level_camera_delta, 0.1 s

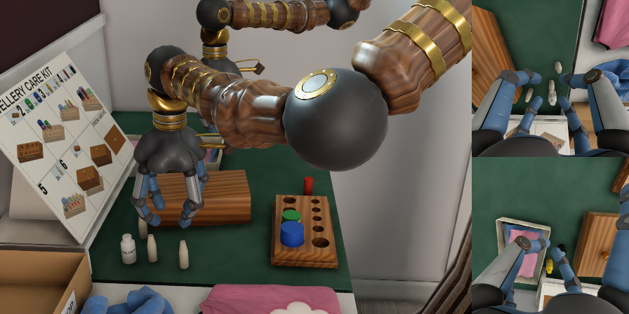R -53 509 1226, 0 100 0, -60 0 -80, 10, tips 0 -15 179, 146 0 157, 0 15 179, -146 0 157. L -129 534 859, -4 100 0, 67 3 -74, 58, tips 0 39 179, 39 0 179, -1 -39 179, -39 0 179. Base. Camera 652, 0 44 90, 100 1 0

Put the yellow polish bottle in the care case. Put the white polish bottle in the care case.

R485499497500506500499t500499501i500500500m500500500r500500500 L467501499500500503500t500500500i500500500m500500500r500500500 B500500500
